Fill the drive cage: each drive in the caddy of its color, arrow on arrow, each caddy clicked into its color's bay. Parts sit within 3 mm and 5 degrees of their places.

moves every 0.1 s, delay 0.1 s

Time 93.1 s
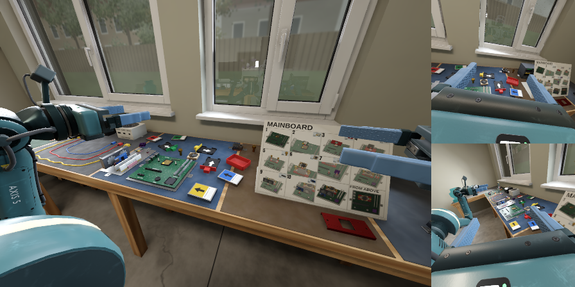C526 R554523301421507561561501579110e616582231 L448522345552507585585502447110e402591289 E529526

hold
R500497500 L500497500
R500490500e500490500 L500490500e500490500
R500483500e500482499 L500483500e501483499
R500479500e500479500 L500479500e500479500
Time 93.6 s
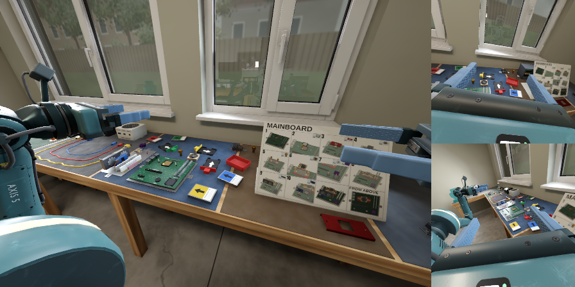C526 R554523301421507561561501579110e616582231 L448521345552507585585502447110e401591289 E529526

R500480500e500480501 L500479500e499479501
R500483500e499483499 L500483500e502483499
R500491500e499491498 L500492500e502492498
L500499500
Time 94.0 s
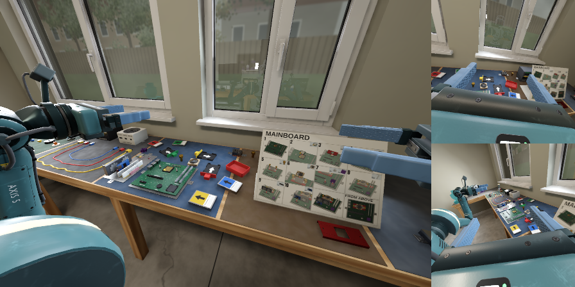C526 R554524301421507561561501579110e616583231 L448522345552507585585502447110e402591289 E529526

hold
hold
hold
hold
B500501496
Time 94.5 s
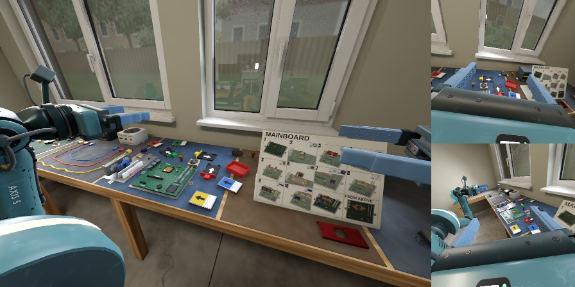C526 R554523301421507561561501579110e616582231 L448522345552507585585502447110e402591289 E529526

B501504487
B502507476
B504510465
B505513456
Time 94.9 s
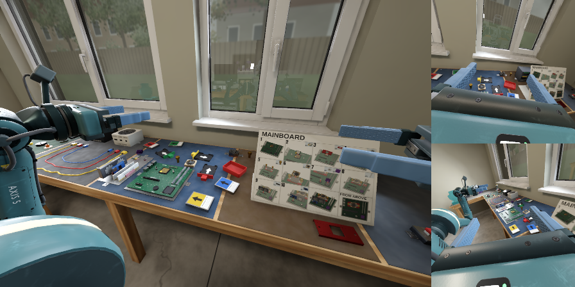C526 R554523301421507561561501579110e616582230 L448522345552507585585502447110e402591291 E529526

B505515447
B506517439
B507519434
B508521429
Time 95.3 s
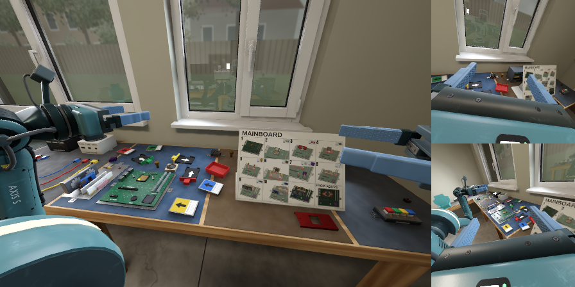C526 R554523301421507561561501579110e616582229 L448522345552507585585502447110e403591292 E529526

B508522425
B508522423
B508522423
B509521424
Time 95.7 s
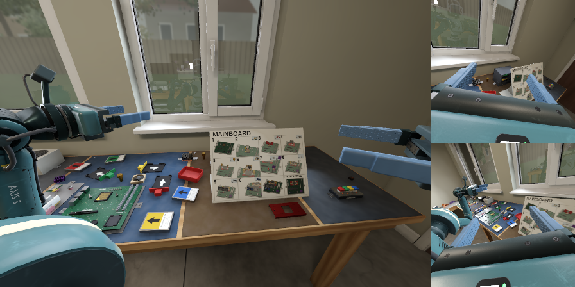C526 R554523301421507561561501579110e616582228 L448522345552507585585502447110e403591293 E529526

B508521426
B507520430
B507518436
B506516443
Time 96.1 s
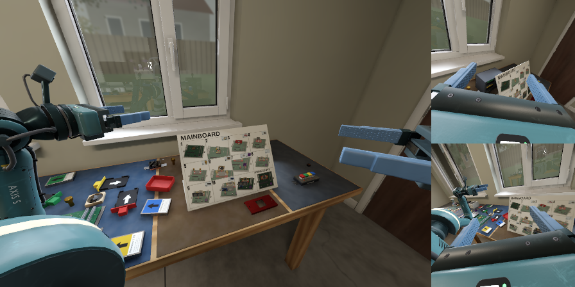C526 R554523301421507561561501579110e616582229 L448522345552507585585502447110e403591292 E529526

B505514451
B504512460
B503509470
B502506480
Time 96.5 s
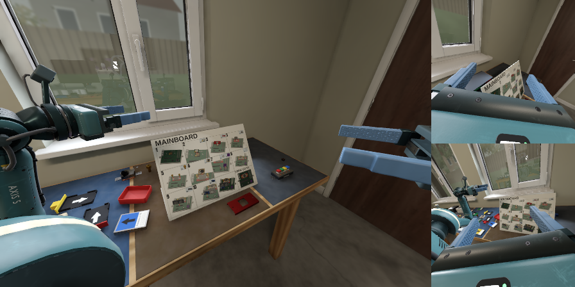C526 R554523301421507561561501579110e616582230 L448522345552507585585502447110e402591290 E529526

B501502491
hold
hold
hold
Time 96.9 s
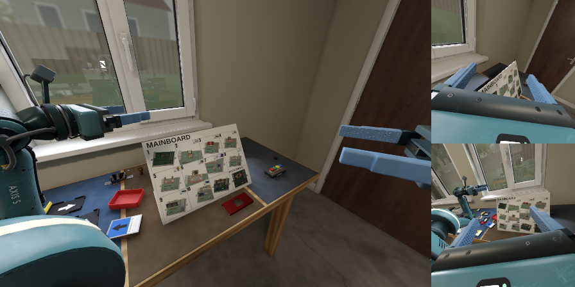C526 R554523301421507561561501579110e616582231 L448522345552507585585502447110e402591289 E529526

hold
hold
L502499503498501500500
L505497506496503500460
L509495512493505500460
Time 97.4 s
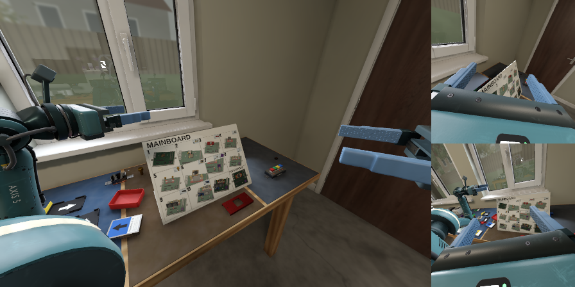C526 R554523301421507561561501579110e616582231 L449522346553509584584501446110e400589290 E529526

L513495517490507500460
L517496521488509500460
L519498524488510500460
L519501525488510501463
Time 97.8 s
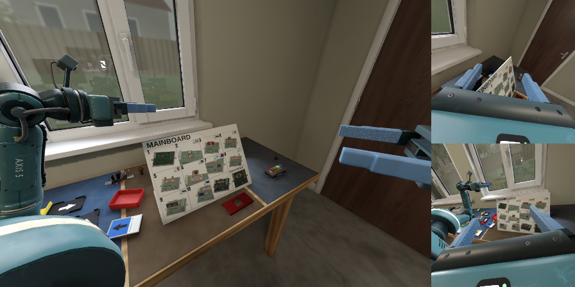C526 R554523301421507561561501579110e616582231 L455520354563521575577492437079e394575294 E529526

L518503525488509501500
L519504525488509501500
L520506526488509502500
L520508526489509502500
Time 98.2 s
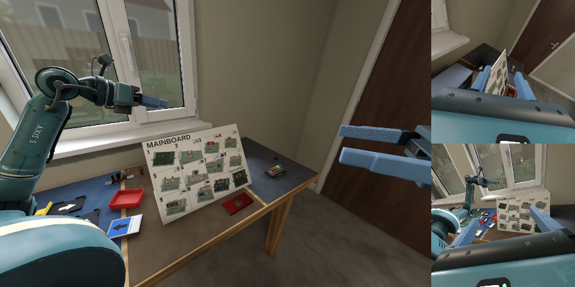C526 R554523301421507561561501579110e616582231 L463521365572536560568481430046e390557297 E529526

L520511526489509502500
L519513526488509503500
L517514526488509503500e513435506
L517516526489509503500e524449516
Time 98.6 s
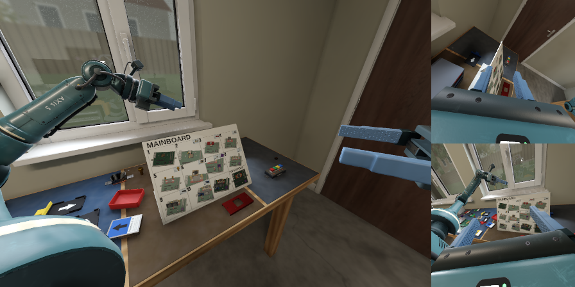C526 R554523301421507561561501579110e616582231 L471526376577549541559470426046e392529298 E529526

L518520526489509503500
L518523525489509504500
L518525523489509504500
L516528521489509504500
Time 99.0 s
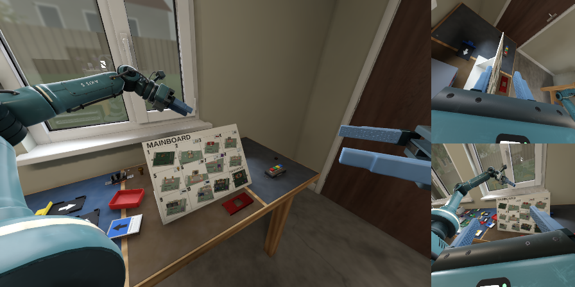C526 R554523301421507561561501579110e616582231 L479535387578559521551459424046e408516310 E529526

L513529518490508504500
L509523512493506503500
L505515507496503502500
L501507503498501501500
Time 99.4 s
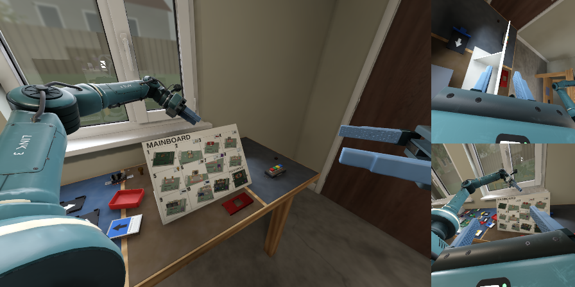C526 R554524301421507561561502579110e616582231 L485546394577564504544452425046e422517320 E529526

hold
hold
hold
L502502498
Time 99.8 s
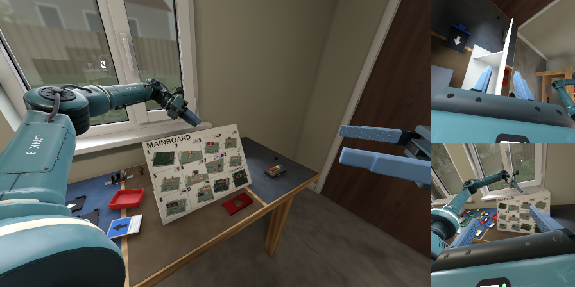C526 R554523301421507561561501579110e616582231 L485547395576565503544451425046e423517321 E529526

L504506495
L506511492
L507515490
L506517489
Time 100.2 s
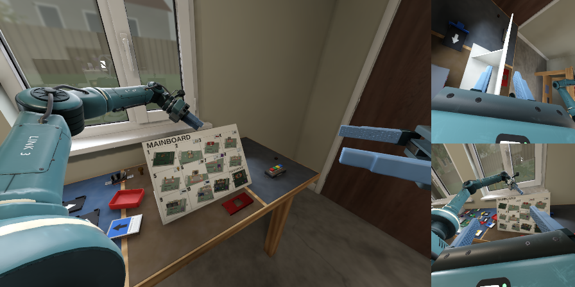C526 R554523301421507561561501579110e616582231 L487552391576565503544451425046e419517319 E529526

L505518490
L504514493
L503510496
L502505498
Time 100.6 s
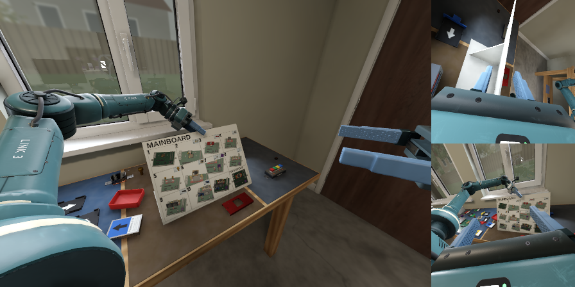C526 R554523301421507561561502579110e616582231 L489558388576565503544451425046e416519318 E529526

hold
hold
L500500500500500500460
L500500500500500500460
L500500500500500500460
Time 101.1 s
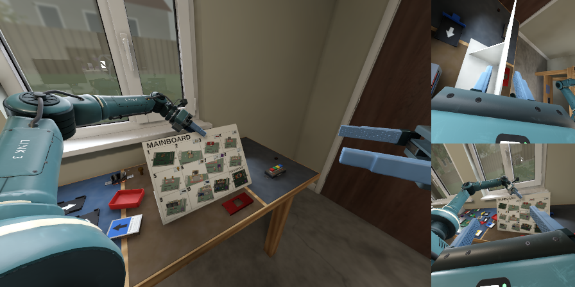C526 R554523301421507561561501579110e616582231 L489558388576565503544451425042e416519318 E529526

L500500500500500500463
hold
hold
hold
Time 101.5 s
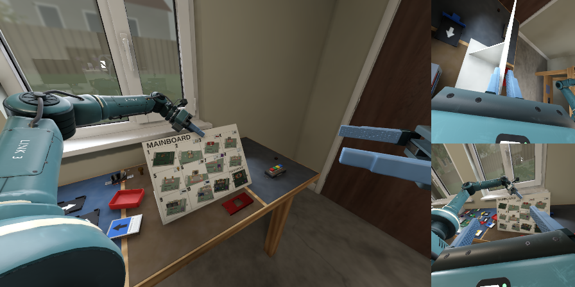C526 R554523301421507561561501579110e616582231 L489558388576565503544451425006e416519318 E529526

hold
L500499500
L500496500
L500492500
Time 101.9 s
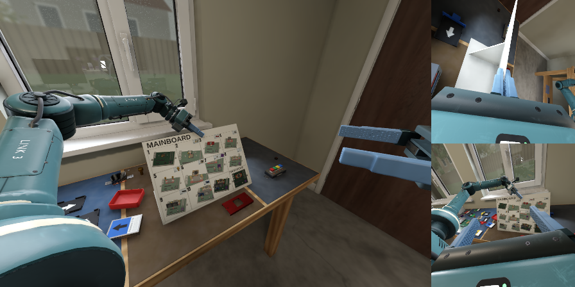C526 R554523301421507561561502579110e616582231 L489558388576565503545451425003e416519318 E529526

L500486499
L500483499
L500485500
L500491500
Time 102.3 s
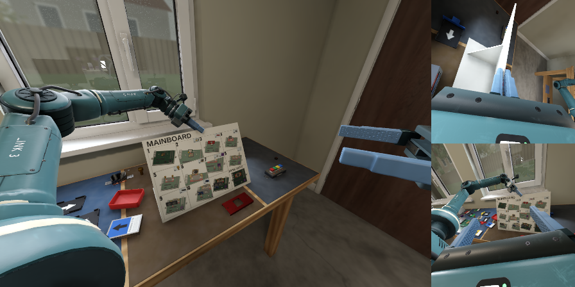C526 R554523301421507561561501579110e616582231 L489552388576565503545451425005e417517317 E529526

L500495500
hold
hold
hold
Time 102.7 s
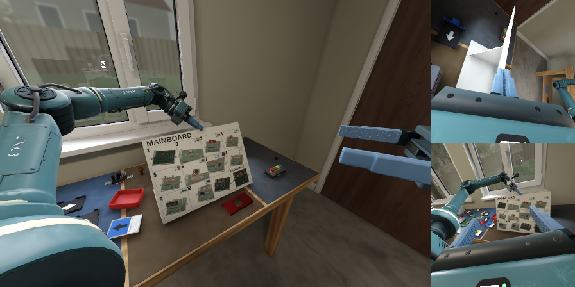C526 R554523301421507561561502579110e616582231 L489551388576565503545451425002e417516317 E529526

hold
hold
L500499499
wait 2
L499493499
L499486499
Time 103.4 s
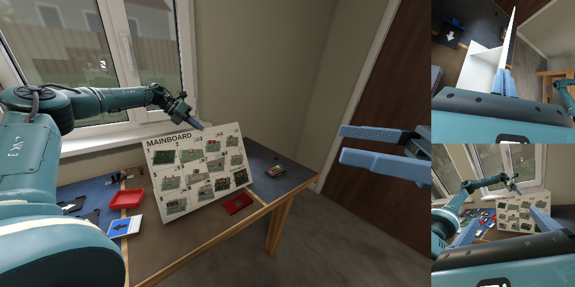C526 R554523301421507561561502579110e616582231 L489551388576565503545451425002e417516317 E529526

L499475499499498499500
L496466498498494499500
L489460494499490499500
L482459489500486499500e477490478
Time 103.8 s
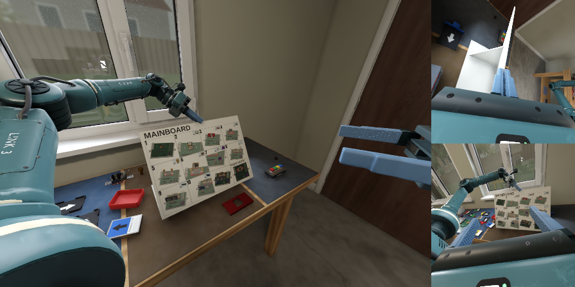C526 R554523301421507561561502579110e616582231 L488539387576565507549450428002e415511313 E529526

L475463485500484499500
L471469482499484499500
L467474479499484499500
L464477476499483499500
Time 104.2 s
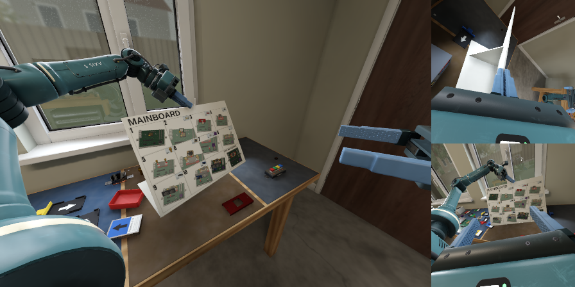C526 R554523301421507561561502579110e616582231 L476524380572565526565451442002e402510300 E529526

L462479475499483499500
L460481474499483499500
L459484474500483500500
L460487474500484500500
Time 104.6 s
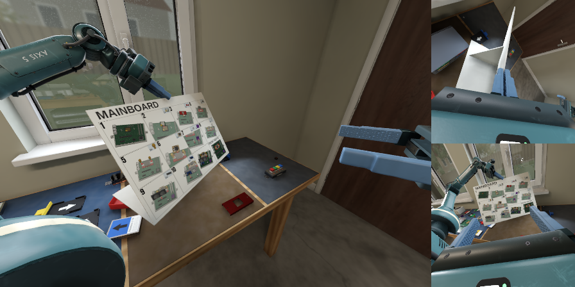C526 R554523301421507561561502579110e616582231 L459516369563564544578450462002e389518287 E529526

L460489474499484499500
L460490474499484499500
L460491474499484500500
L458492474499483500500
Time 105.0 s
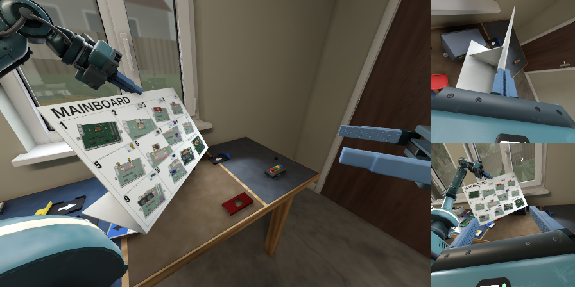C526 R554523301421507561561502579110e616582231 L441511358550564558585450482002e383525276 E529526

L458494474500482500500
L459496474500482500500
L462498476499483500500
L466500478499483500500
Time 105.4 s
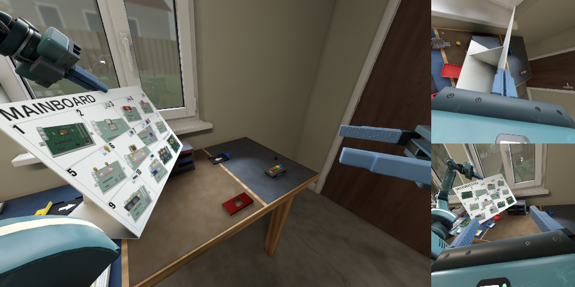C526 R554523301421507561561501579110e616582231 L423509347532564569586450506002e380525258 E529526

L471503482500484500500
L476505485500485500500
L485505491500488499500
L492504495500492499500
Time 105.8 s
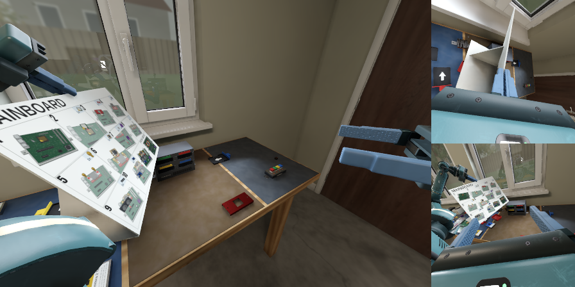C526 R554523301421507561561501579110e616582231 L411511339514565575582450527002e381525246 E529526

L497502498
hold
hold
hold
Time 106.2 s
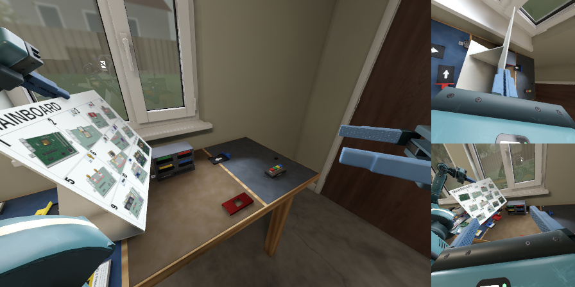C526 R554523301421507561561501579110e616582231 L410512339511565575581450531002e381525245 E529526

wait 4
B501499502
B503497510
B507493521
L501499500500499500500 B511490532
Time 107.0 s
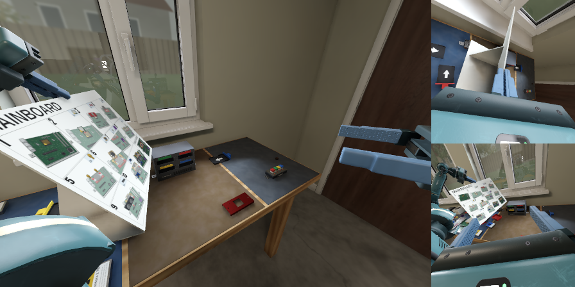C526 R554523301421507561561501579110e617582232 L410512339511565575581450531002e381525244 E529526

B515487542
B518484551
B521481560
B524480567
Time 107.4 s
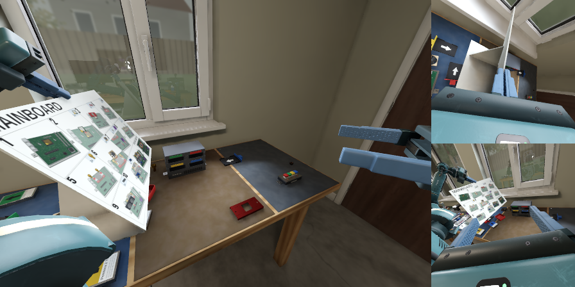C526 R554523301421507561561501579110e618582234 L410512339510565575581450531002e382525242 E529526

B526478572
L500500500 B527477575
B527477577
B527478576
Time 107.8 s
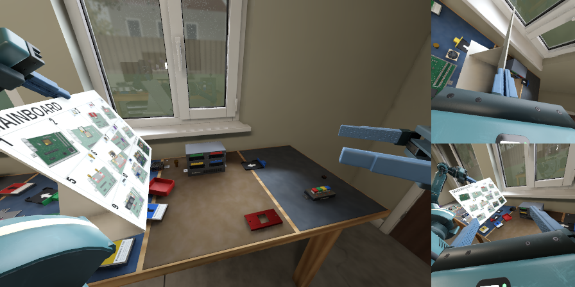C526 R554523301421507561561501579110e618582235 L410512339510565575581450531002e382525242 E529526

B527478575
B526478571
B523480566
B521482559
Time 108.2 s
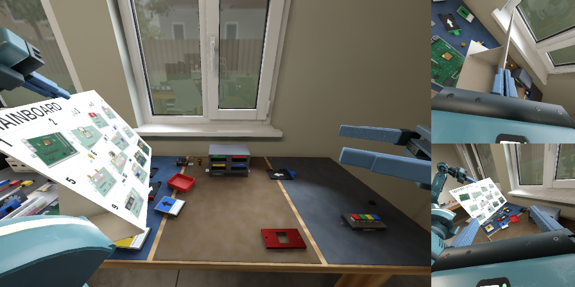C526 R554523301421507561561502579110e617582234 L410512339510565575581450531002e382525242 E529526

B518485551
B515487542
B511490532
B507493520
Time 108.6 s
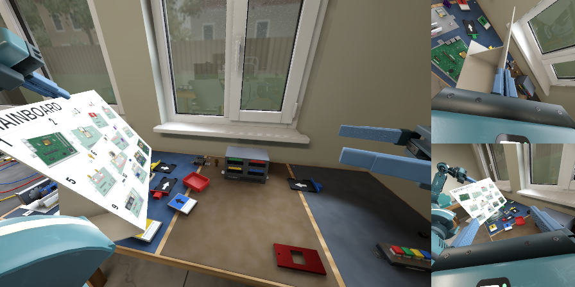C526 R554523301421507561561502579110e617582232 L410512339510565575581451531002e381525244 E529526

B503497509
B500498506
B499494513
B500488524
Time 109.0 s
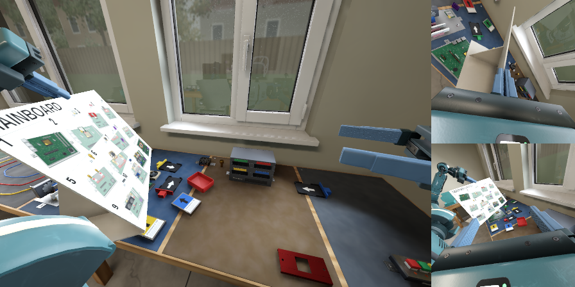C526 R554523301421507561561502579110e617582231 L410513339510565575581450531002e381525243 E529526

B501483535
B502479545
B502474554
B502470561
